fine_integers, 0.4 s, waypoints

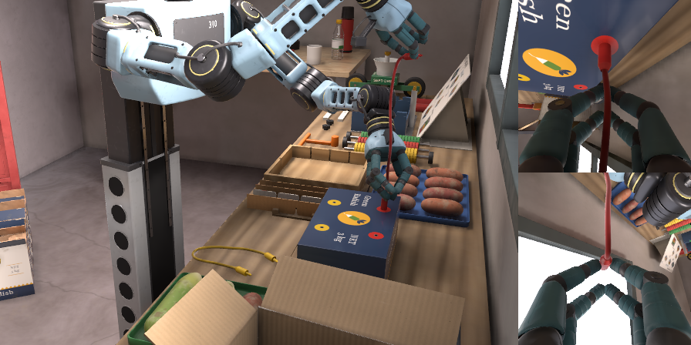R 632 29 464, 38 64 -67, -86 52 0, 8, tips 18 -11 130, 19 13 132, -19 6 130, -19 -6 130. L 634 -28 170, 43 -56 -71, 79 62 0, 0, tips 19 6 131, 19 -6 131, -19 -6 131, -19 6 131. Base. Camera 973 -1091 635, -50 79 -37, 85 53 0
63213,2902,46414,-11575,20575,5197,838,1774,-1111,13027,1857,1348,13184,-1857,622,12968,-1857,-621,12968,63382,-2783,16998,10516,21578,-4368,0,1854,592,13078,1857,-638,13124,-1857,-631,13101,-1857,631,13101,0,0,0

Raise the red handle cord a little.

62764,-4035,41771,-12126,20460,5266,0,1874,-611,12827,2057,333,12774,-1857,115,12730,-1857,-115,12730,63159,-3230,17325,10734,21503,-4474,0,1854,249,12923,1857,-63,12865,-1857,-101,12838,-1857,101,12838,-2,-4,0
